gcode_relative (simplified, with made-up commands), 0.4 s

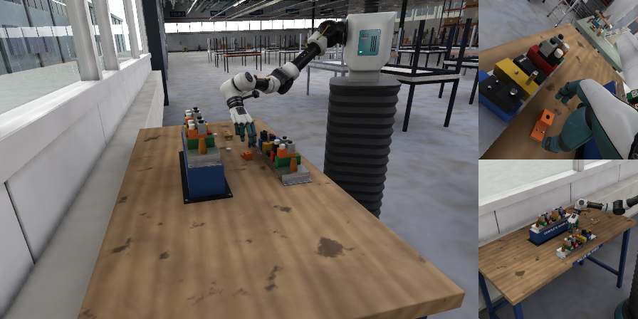R 544 -454 954, 4 3 -100, 77 63 5, 73, tips 15 3 124, 24 91 125, 6 91 125, -10 40 66, -21 39 60. Base. Camera 1619 -142 1327, -88 -29 -37, -29 96 -4

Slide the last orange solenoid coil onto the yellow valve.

G91 G1 X-1.0 Y-1.7 Z-14.4 A0.0 B0.0 C0.0 S72.4
